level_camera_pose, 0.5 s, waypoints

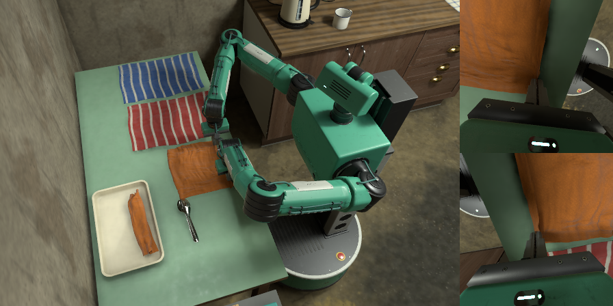R -35 1322 1048, 1 100 -2, -96 0 -29, 2. L 28 1319 862, 0 100 4, 96 -1 29, 2. Base. Camera 2139, 2 80 60, 100 -2 0
R491830512501600498404500471002 L507830465500600504596499529002 B500500500

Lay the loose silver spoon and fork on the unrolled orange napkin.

R493830512501600498404501472014 L509830466500600505596499529014
